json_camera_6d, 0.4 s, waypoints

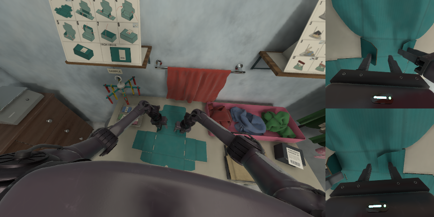R 125 184 874, -23 52 82, 96 28 9, 49. L 1 145 851, 29 60 75, 94 -3 -33, 50. Base. Head 10 55. Camera 849, 0 -57 -82
{"right": {"position": [0.125, 0.184, 0.874], "rotation": [0.179, -0.810, 0.559, 0.957, 0.276, 0.094], "gripper": 0.049}, "left": {"position": [0.001, 0.145, 0.851], "rotation": [0.174, -0.803, 0.570, 0.942, -0.032, -0.333], "gripper": 0.050}, "base": [0.000, 0.000, 0.000], "head": [0.173, 0.961]}

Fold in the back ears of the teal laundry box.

{"right": {"position": [0.126, 0.188, 0.878], "rotation": [0.179, -0.811, 0.558, 0.954, 0.280, 0.102], "gripper": 0.050}, "left": {"position": [0.016, 0.170, 0.882], "rotation": [0.175, -0.805, 0.567, 0.948, -0.017, -0.316], "gripper": 0.050}, "base": [0.000, 0.000, 0.000], "head": [0.172, 0.961]}
